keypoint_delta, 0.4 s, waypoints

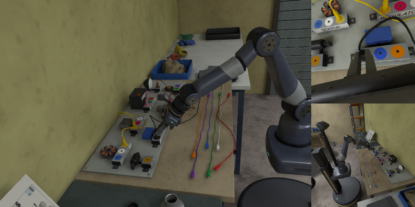R -57 623 923, -64 77 6, 10 1 100, 12. Base. Camera 684, -5 46 88, 99 11 0

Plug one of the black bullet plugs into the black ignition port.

R498511501502500512500500488 B500500500
